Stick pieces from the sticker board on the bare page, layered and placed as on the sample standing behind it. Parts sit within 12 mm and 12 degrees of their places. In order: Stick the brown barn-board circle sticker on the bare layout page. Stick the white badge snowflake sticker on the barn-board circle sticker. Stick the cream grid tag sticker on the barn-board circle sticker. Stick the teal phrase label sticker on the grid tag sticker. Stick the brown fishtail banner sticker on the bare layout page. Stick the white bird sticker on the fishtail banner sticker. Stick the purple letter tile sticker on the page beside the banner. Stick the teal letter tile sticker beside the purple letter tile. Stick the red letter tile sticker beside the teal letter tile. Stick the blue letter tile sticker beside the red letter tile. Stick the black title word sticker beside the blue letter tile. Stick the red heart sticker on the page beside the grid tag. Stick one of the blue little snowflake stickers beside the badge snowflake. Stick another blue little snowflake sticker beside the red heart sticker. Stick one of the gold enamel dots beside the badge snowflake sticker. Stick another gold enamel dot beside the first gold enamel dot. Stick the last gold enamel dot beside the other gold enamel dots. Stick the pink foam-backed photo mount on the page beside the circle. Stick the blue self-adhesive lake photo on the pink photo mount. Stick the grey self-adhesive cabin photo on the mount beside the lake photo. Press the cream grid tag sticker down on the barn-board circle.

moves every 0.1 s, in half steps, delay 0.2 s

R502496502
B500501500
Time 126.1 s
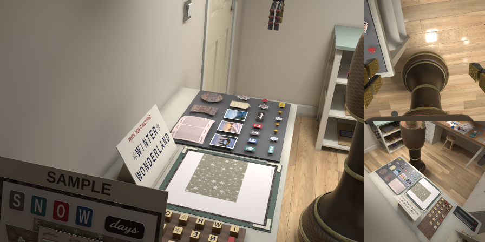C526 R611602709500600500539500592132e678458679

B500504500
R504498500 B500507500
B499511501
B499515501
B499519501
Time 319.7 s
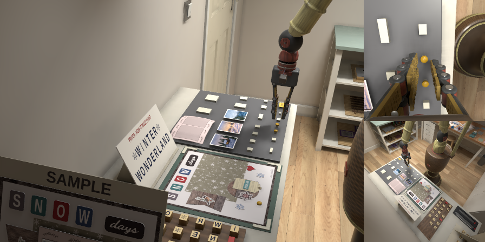C526 R600658602500600500595500470021e643501565

hold
hold
R502512498
R504528498
R504534498
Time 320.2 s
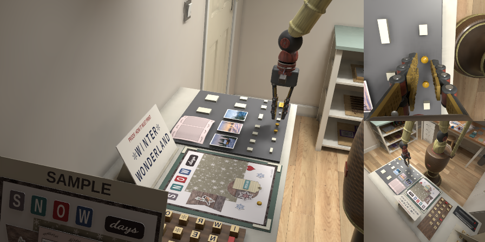C526 R599658602500600500595500470021e643501566

R502528500
R502516500
hold
hold
R502496498500500500488
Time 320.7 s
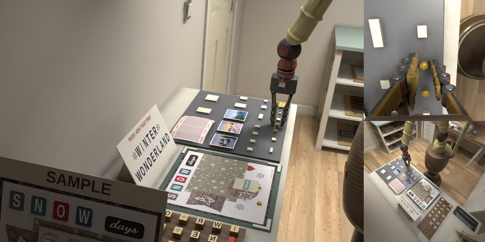C526 R600665602500600500595500470021e640505568

hold
hold
hold
hold
hold
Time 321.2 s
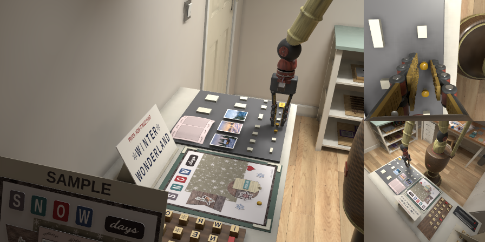C526 R600665602500600500595500470018e640505568

hold
hold
R502494498500500500496
R500484498
R500472498
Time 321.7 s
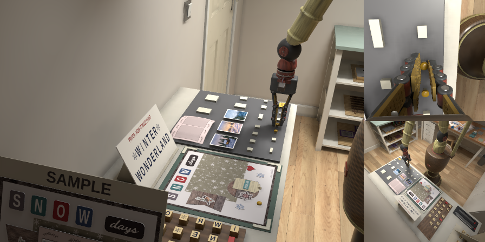C526 R600665602500600500595500470012e640505568

R500460500
R502458500
R504472498
R502488498
hold
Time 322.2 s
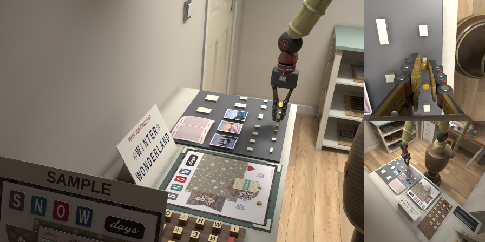C526 R600658602500600500595500470012e643501565

hold
R497494484
R492492466
R484488441
R477486421
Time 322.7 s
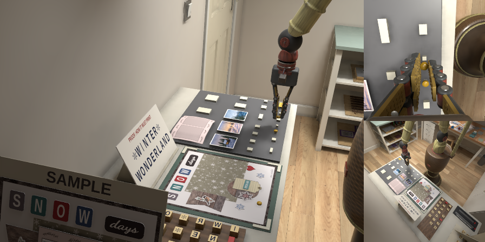C526 R599657600500600500595500470012e643500563

R472486404
R469490396
R467494390
R465498390
R467500390
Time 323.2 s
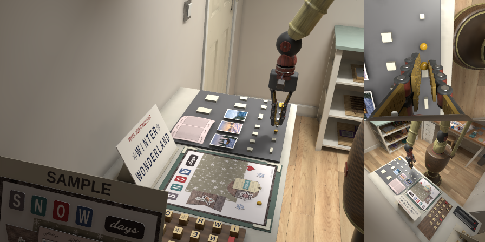C526 R592655578500600501595500470012e641497550

R467500392
R467500392
R465500392
R465500392
R465500392
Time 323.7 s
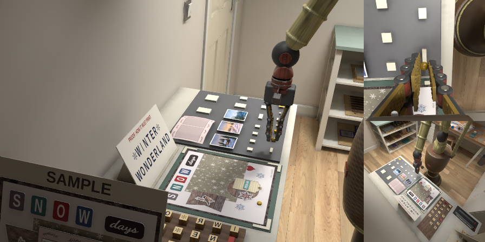C526 R583655549500600501595500470012e636497536

R467500392498500500500
R467500392
R467500392
R465500392
R463500392
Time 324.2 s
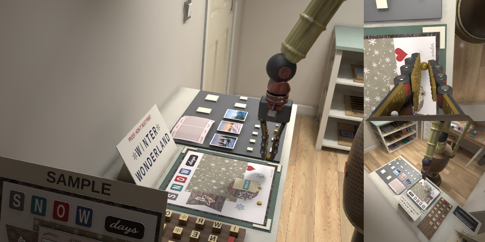C526 R574656520501600501595500470012e631500522

R465500394
R465504394
R467512396498500502500
R473532414
R480550437
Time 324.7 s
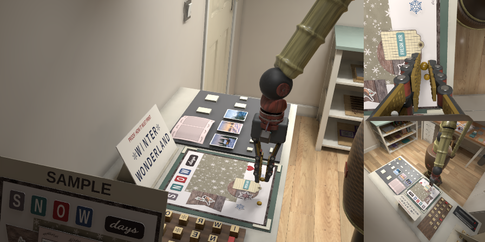C526 R565657491501600501595500470012e624505508

R490552463
R495538482
R500522494
R502512500
hold
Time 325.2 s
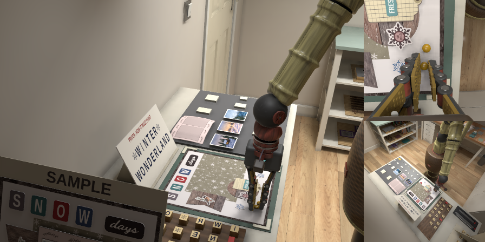C526 R560668479500600501595500470012e617514501

hold
R502498500
hold
hold
hold
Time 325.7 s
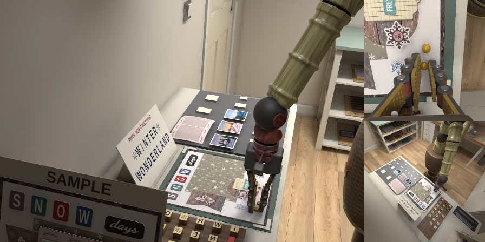C526 R561669479500600500595500470012e617514500

R502496502
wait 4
R502496502500500500510
R502496502500500500508
hold
hold
hold
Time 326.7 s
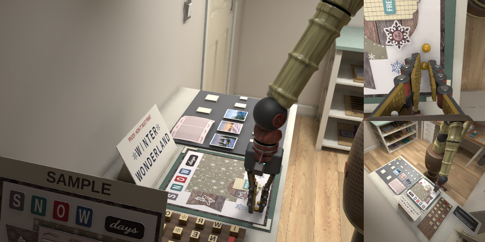C526 R561669479500600500595500470015e617514501

hold
R502488504
R504474508
R507452524
R515434543
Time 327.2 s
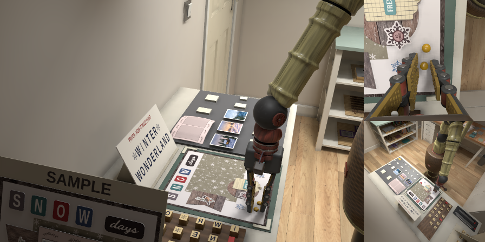C526 R561667479500600500595500470020e618513501

R522434565500500500503
R531456586
R534480600
R535492604
R535498604
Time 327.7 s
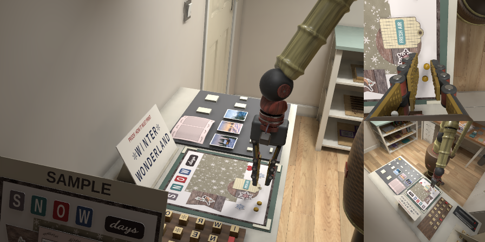C526 R566655497500600500595500470022e628502513

R537498606
R539498606
R539498606
R537498606
R535498606
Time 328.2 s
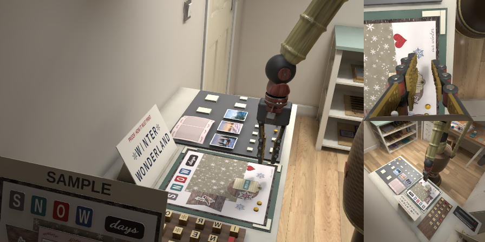C526 R575655525500600500595500470023e633498526

R535498606
R537498606
R537498606
R537498606
R535498606
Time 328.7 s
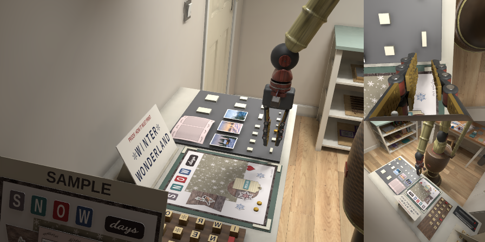C526 R584655552500600500595500470023e638497540

R535500608
R535504606
R534508600
R529510586
R522510565
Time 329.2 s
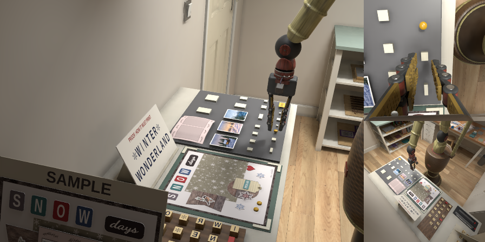C526 R592656579500600500595500470023e641498553

R515506541502500500500
hold
hold
hold
R502498500
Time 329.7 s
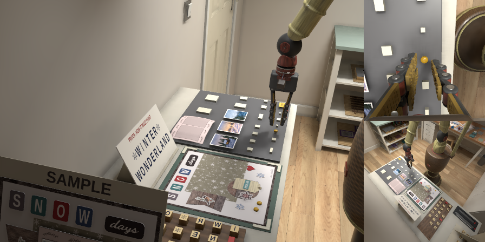C526 R595658589500600500595500470023e641499558

hold
hold
R502498502
hold
hold
hold
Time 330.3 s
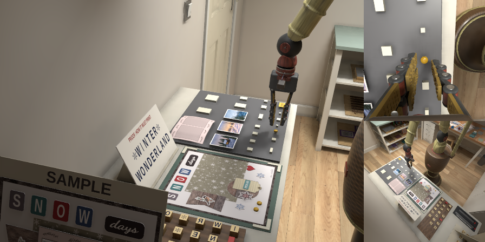C526 R596658589500600501595500470023e641499558

R502512500
R502528498
R502536498
R498528500500500500500
R502516500
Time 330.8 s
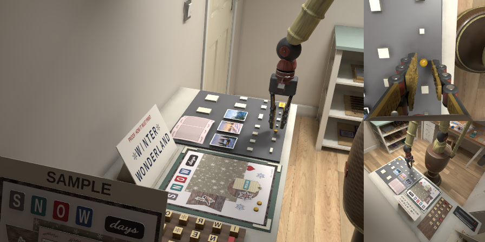C526 R595663589500600500595500470023e638503560

hold
hold
R502496498500500500486
hold
hold
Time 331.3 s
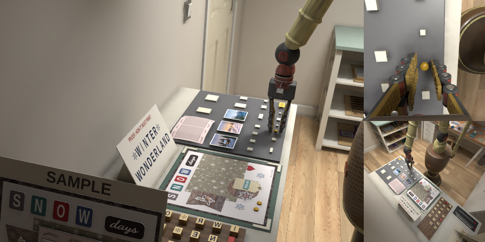C526 R596665589500600500595500470023e637504561

hold
hold
hold
hold
hold
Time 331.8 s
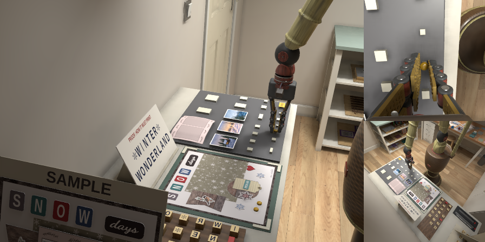C526 R595665589501600500595500470012e637504561

R502494500500500502496
R502484500
R502472500500500500500
R502460500
R502458500
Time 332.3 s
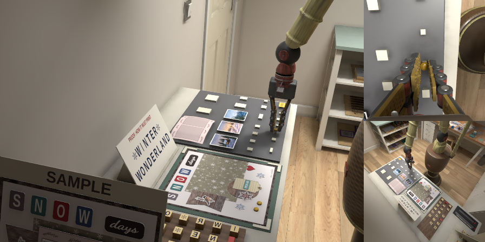C526 R595663589500600500595500470012e638502560

R500472500
R500488500
hold
hold
hold
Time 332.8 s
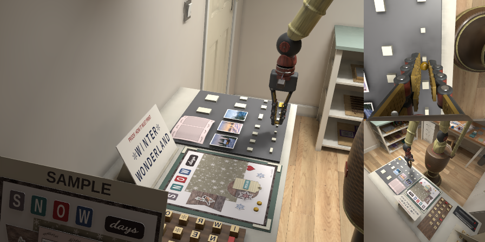C526 R595657589500600500595500470012e641499558

hold
hold
hold
R502496498
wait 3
R497496486
R492492470
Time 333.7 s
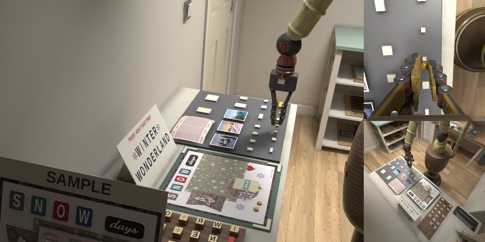C526 R595657589500600500595500470012e641499558

R487488447
R479486427
R472486410
R470488400
R469494394
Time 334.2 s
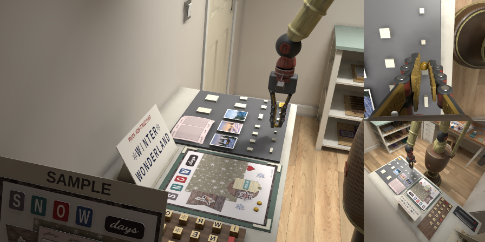C526 R592656579500600501595500470012e641498552

R467498394
R467500396
R468498398
R467498396
R467500396
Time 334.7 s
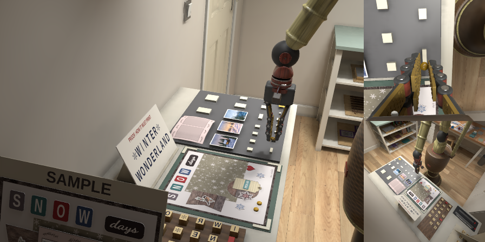C526 R583655549501600501595500470012e636497536

R469502396
R470500398
R470498398
R467498396
R465500396
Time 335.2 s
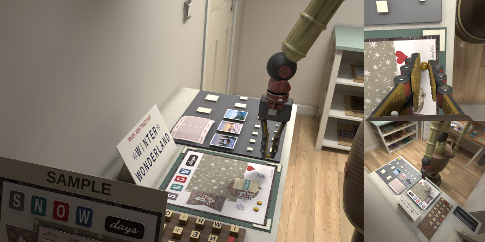C526 R574655522500600501595500470012e631499523

R465500396
R467500396
R467500396
R468506398
R468514402
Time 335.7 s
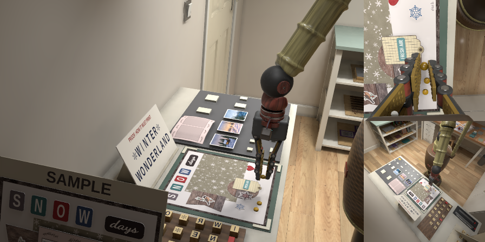C526 R566656494501600501595500470012e626504509

R477534421
R482548443
R490548467498500502500
R495536484
R500520496
